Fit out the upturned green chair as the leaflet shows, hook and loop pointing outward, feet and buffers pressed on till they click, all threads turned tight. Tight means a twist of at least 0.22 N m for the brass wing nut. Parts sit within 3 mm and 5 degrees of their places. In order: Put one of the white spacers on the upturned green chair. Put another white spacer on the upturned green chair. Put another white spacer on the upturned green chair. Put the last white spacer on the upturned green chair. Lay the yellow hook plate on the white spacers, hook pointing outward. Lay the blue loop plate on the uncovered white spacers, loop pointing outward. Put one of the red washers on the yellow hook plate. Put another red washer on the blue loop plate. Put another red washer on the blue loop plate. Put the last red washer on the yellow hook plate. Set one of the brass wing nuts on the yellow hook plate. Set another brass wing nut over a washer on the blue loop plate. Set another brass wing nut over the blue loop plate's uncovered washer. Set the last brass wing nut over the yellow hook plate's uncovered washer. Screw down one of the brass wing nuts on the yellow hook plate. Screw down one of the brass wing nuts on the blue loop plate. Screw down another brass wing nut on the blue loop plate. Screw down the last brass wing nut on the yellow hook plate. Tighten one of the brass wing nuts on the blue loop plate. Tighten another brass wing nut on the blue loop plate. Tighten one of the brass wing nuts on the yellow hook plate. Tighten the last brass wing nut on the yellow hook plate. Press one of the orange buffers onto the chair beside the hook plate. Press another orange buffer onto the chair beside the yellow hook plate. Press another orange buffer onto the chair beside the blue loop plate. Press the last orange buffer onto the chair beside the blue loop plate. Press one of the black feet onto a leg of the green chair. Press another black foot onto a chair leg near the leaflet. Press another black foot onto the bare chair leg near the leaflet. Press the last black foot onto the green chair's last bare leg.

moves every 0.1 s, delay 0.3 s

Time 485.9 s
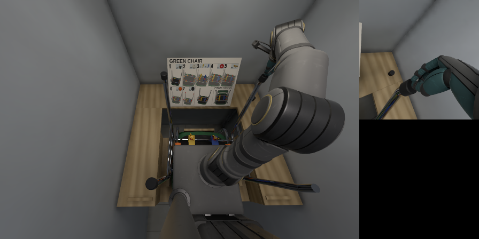C562 R600594356501600499587499549000t514536603i520547604m505545604e546542269 E500562

hold
Rt499495501i499499500m501500500
R500513497t499495501m500499500
R500512497t499494501
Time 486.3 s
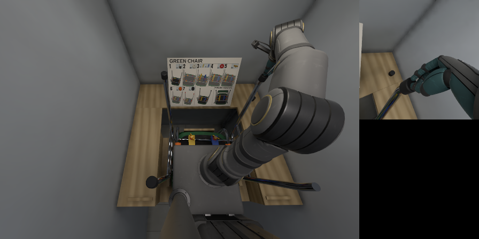C562 R599593360501600499587499549002t513533604i521549606m505548605e545542273 E500562

Ri499498499
R500512498
Ri500498499
Rm500501500
R501500499500500500500i500498499
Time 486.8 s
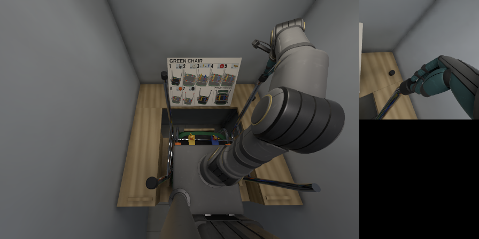C562 R599593360501600498587500549003t512532604i520548606m505547605e545542274 E500562

hold
Rt501496502
Ri500501500
R500501499
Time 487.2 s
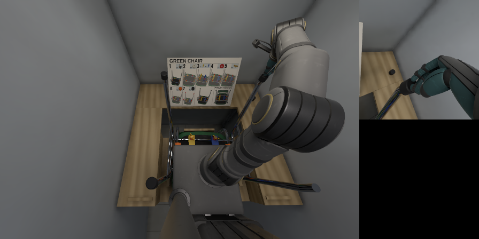C562 R599593360500600497587501549003t512531604i520547605m505547605e545542274 E500562

Ri500502501m500501500
R501499500500497501500t502491500i500507500m500506500
R502496501501494501500t502483499i500512500m500512500
R508488507502489502500t502477498i500516500m500516500
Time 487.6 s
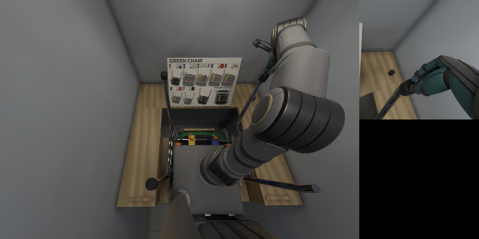C562 R600593355501600498587501549005t512530605i520547605m505547605e546542269 E500562

R516479514504485503500t500484498i500515500m500515500
R527486524504482504500t499494499
R537502532503482505500t499501500
R541524534502484504500
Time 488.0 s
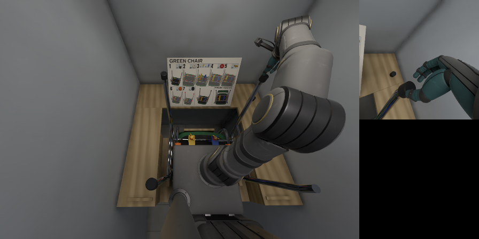C562 R600591361499600498583501556035t514513605i520560605m505560605e545542273 E500562

R541541533501487504500
R537553529500489502500
R534559525499490502500
R531563522499490501500
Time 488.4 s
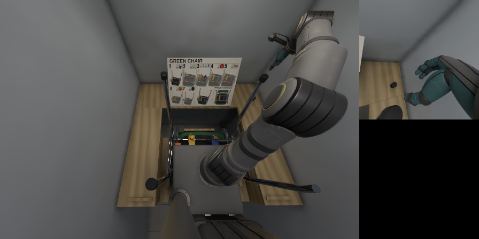C562 R612592367494600500571504570044t513511604i520567605m505567605e556545277 E500562

R528565519500489500500
R525567515500488499500
R523569511501487498500
R520571507501486497500
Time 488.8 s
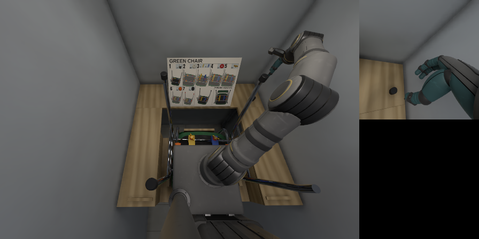C562 R622610375492600498563506578043t513512604i520567605m505567605e568553286 E500562

R516571504502484496500
R512569500502484495500
R508565498502485495500
R505556497502488496500
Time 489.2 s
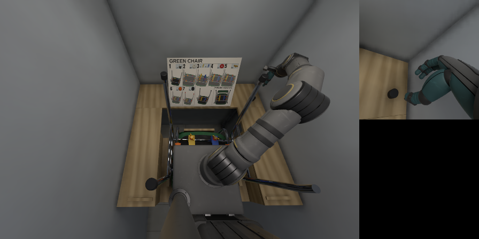C562 R629632379494600497551505586043t513512604i520567605m505567605e578563292 E500562

R503545497501491498500
R501529498501494499500
hold
R500506499
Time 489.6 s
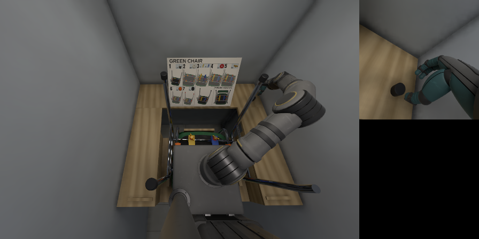C562 R632652379500600499537502593043t513512604i520567605m505567605e586572293 E500562

hold
hold
hold
R500506501
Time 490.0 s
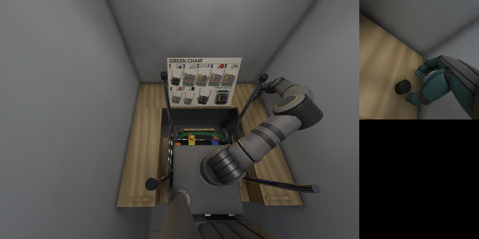C562 R632657379500600499533501594043t513512604i520567605m505567605e589576293 E500562

R499513502
R499519502
R500521501
R500519500
R500515499t500504500i500498500m500497500
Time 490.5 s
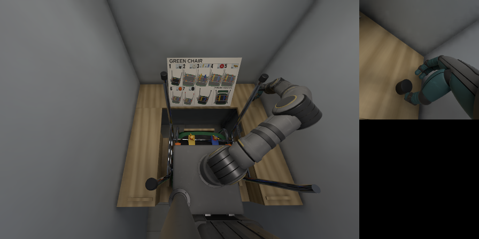C562 R632659379500600499533501594043t513512604i520567605m505567605e589577294 E500562

R500510499t500506500i500495500m500495500
R500506499m500495500
Rt500504500i500495500m500495500
R500502499t500504500i500496500m500495500
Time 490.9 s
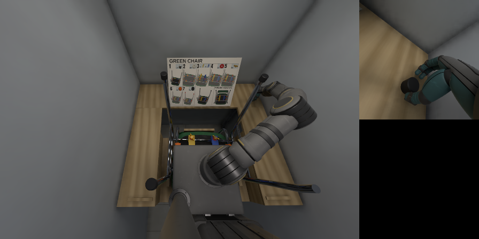C562 R632665379500600499533501594042t513512604i520567605m505567605e590580295 E500562

Ri500496500m500495500
Rt500503500i500496500m500495500
Rt499501500i500496500m500497500
Rt499499500i500496500m500501500
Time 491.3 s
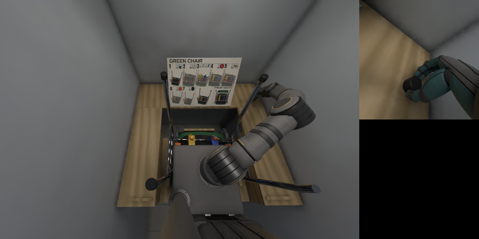C562 R632667379500600499533501594031t513518604i520561605m505561605e591581295 E500562

Rt500502500i500499500m500498500
Rt501510498i500498499m500495498
Rt502514497i499497499m500493498
Rt501511498m500495498
